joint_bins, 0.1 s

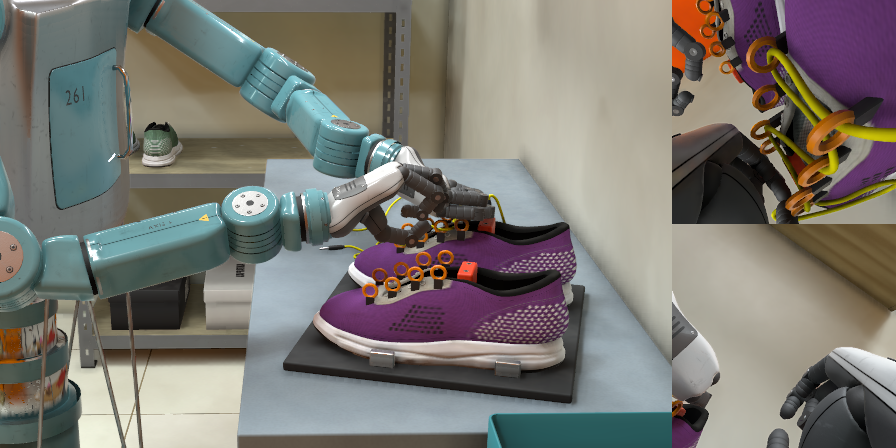R joints 31 24 -32 94 -34 -11 73, 647 -122 151, 77 39 -51, 53 8 85, 4, tips 17 33 107, 18 61 108, 6 43 74. L joints 65 11 -77 74 -22 -45 3, 698 16 132, 90 37 -21, -38 93 0, 0, tips 17 -37 106, 19 -53 108, 6 -45 62. Torso joints 285. Base. Camera 839 -1374 555, -23 92 -31, 97 25 1

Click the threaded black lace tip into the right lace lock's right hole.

128 128 128 128 128 128 128 13 128 128 128 128 128 128 128 128 128 128 128 128 127 127 129 129 0 128 128 128 128 128 128 128 128 128 128 128 128 128
